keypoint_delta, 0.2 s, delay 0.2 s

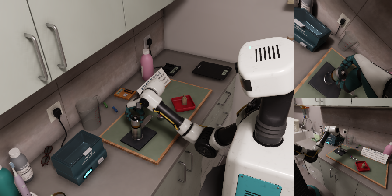R -115 883 1055, 0 100 1, -86 -1 52, 39, tips 15 20 124, 25 74 125, 5 73 125, -10 43 56, -22 42 51. Base. Camera 1022, -4 59 81, 100 7 0

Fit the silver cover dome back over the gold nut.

R500518500488500507513500492t505544482i497475493m500477492r500500500l501499501 B500500500
